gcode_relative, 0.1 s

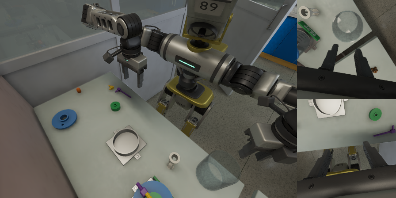R 307 -128 310, 0 0 -100, 0 -100 0, 68. L 304 329 311, 0 -1 -100, -53 85 -1, 36. Base. Camera 599 187 684, -52 -41 -75, -65 76 4

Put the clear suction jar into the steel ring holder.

T1 G91 G1 X13.5 Y-15.2 Z-11.7
T2 G91 G1 X-8.7 Y7.6 Z-20.1 A0.0 B0.0 C0.0 S35.6
